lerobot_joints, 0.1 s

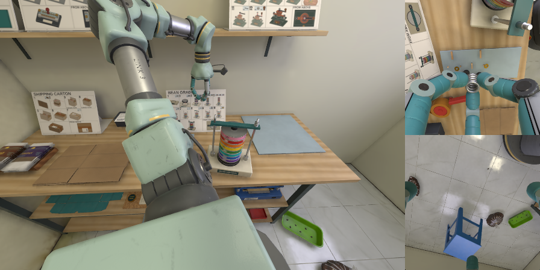R joints -46 85 76 115 -155 164 63, 281 -517 321, 0 0 -100, 42 91 0, 140, tips 0 -79 146, 67 39 146, -68 39 147. L joints 23 131 -43 91 -80 93 -135, 212 650 369, 0 1 -100, 16 -99 -1, 14, tips 0 15 146, 13 -7 146, -13 -7 146. Torso joints 403. Base. Head 74 41. Camera 46 82 647, 21 72 -66, 96 -28 0
{"right_j1.pos": -46.2, "right_j2.pos": 85.1, "right_j3.pos": 76.1, "right_j4.pos": 114.7, "right_j5.pos": -154.9, "right_j6.pos": 164.2, "right_j7.pos": 62.8, "right_grip.pos": 98, "right_thumb_x.pos": 0.0, "right_thumb_y.pos": -78.5, "right_thumb_z.pos": 146.3, "right_index_x.pos": 67.0, "right_index_y.pos": 38.6, "right_index_z.pos": 146.3, "right_middle_x.pos": -67.5, "right_middle_y.pos": 38.7, "right_middle_z.pos": 146.5, "left_j1.pos": 22.8, "left_j2.pos": 131.3, "left_j3.pos": -43.2, "left_j4.pos": 91.4, "left_j5.pos": -80.0, "left_j6.pos": 93.2, "left_j7.pos": -134.6, "left_grip.pos": 10, "left_thumb_x.pos": 0.0, "left_thumb_y.pos": 14.8, "left_thumb_z.pos": 145.9, "left_index_x.pos": 12.7, "left_index_y.pos": -7.1, "left_index_z.pos": 145.9, "left_middle_x.pos": -13.2, "left_middle_y.pos": -7.1, "left_middle_z.pos": 146.1, "t1.pos": 403.5, "forward.pos": 0.0, "left.pos": 0.0, "turn_left.pos": 0.0, "pan.pos": 73.7, "tilt.pos": 40.9}

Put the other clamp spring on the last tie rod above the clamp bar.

{"right_j1.pos": -46.2, "right_j2.pos": 85.0, "right_j3.pos": 76.1, "right_j4.pos": 114.7, "right_j5.pos": -154.9, "right_j6.pos": 164.3, "right_j7.pos": 62.8, "right_grip.pos": 98, "right_thumb_x.pos": 0.0, "right_thumb_y.pos": -78.6, "right_thumb_z.pos": 146.9, "right_index_x.pos": 67.1, "right_index_y.pos": 38.7, "right_index_z.pos": 146.2, "right_middle_x.pos": -67.6, "right_middle_y.pos": 38.7, "right_middle_z.pos": 146.9, "left_j1.pos": 20.4, "left_j2.pos": 134.8, "left_j3.pos": -35.0, "left_j4.pos": 97.5, "left_j5.pos": -78.1, "left_j6.pos": 95.3, "left_j7.pos": -131.6, "left_grip.pos": 0, "left_thumb_x.pos": 0.0, "left_thumb_y.pos": 7.7, "left_thumb_z.pos": 142.5, "left_index_x.pos": 3.0, "left_index_y.pos": -1.1, "left_index_z.pos": 140.3, "left_middle_x.pos": -4.7, "left_middle_y.pos": -2.8, "left_middle_z.pos": 141.9, "t1.pos": 403.5, "forward.pos": 0.0, "left.pos": 0.0, "turn_left.pos": 0.0, "pan.pos": 73.5, "tilt.pos": 40.9}
